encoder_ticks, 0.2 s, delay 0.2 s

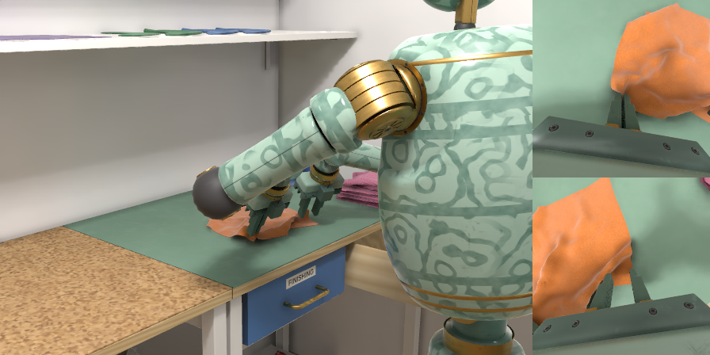R joints 49 12 -58 95 52 -118 107, 539 -65 836, 49 -11 -87, -21 -98 1, 30. L joints 59 32 -73 106 60 -100 103, 524 124 833, 49 2 -87, 4 -100 1, 2. Torso joints 308. Base. Camera -598 1001 1312, 75 -61 -24, -63 -78 0
2600,2182,1392,3126,2639,704,3266,30,2715,2407,1214,3256,2726,906,3219,2,308,0,0,2048

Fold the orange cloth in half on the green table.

2590,2180,1376,3110,2612,737,3261,30,2715,2406,1214,3256,2726,906,3219,4,308,0,0,2048
